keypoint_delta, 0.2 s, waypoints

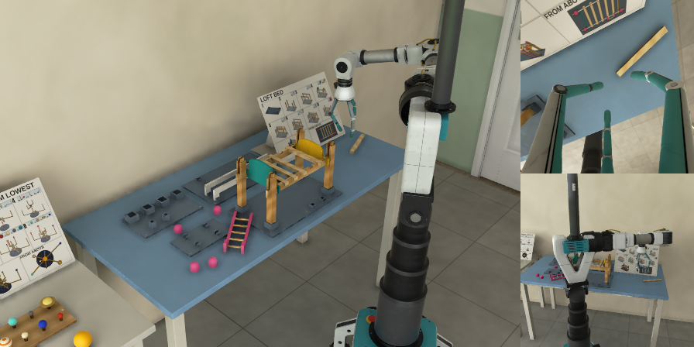R 358 1177 2295, 7 100 -1, 98 -6 -18, 75, tips 0 -15 200, 50 29 200, -50 30 200. Base. Camera 1296, 0 52 85, 100 0 0

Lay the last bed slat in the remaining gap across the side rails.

R543556559498500515499501484t500501500i500500500m500500500 B500500500
